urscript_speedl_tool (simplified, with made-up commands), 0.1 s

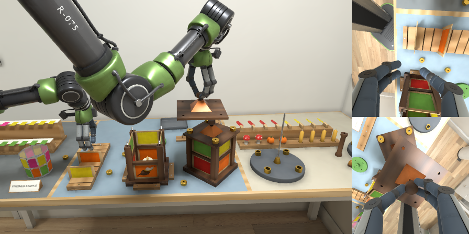R 69 265 752, 3 100 -5, 62 -6 -78, 16, tips 0 -17 144, 12 16 146, -12 17 146. L -328 448 771, 1 100 -8, 2 8 100, 38, tips 0 28 145, 12 -27 146, -12 -27 147. Base. Camera 624, -2 42 91, 100 4 0

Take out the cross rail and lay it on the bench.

right: speedl(in_tool([0.000, 0.000, 0.000, 0.00, 0.00, 0.00]), a=5)
right: rq_move(252)
right: set_thumb([0.000, 0.000, 0.000])
right: set_index([0.000, 0.000, 0.000])
right: set_middle([0.000, 0.000, 0.000])
left: speedl(in_tool([-0.223, -0.021, -0.054, 0.03, 0.01, -0.04]), a=5)
left: rq_move(178)
left: set_thumb([0.000, 0.000, 0.000])
left: set_index([0.000, 0.000, 0.000])
left: set_middle([0.000, 0.000, 0.000])
set_base([0.000, 0.000, 0.00])
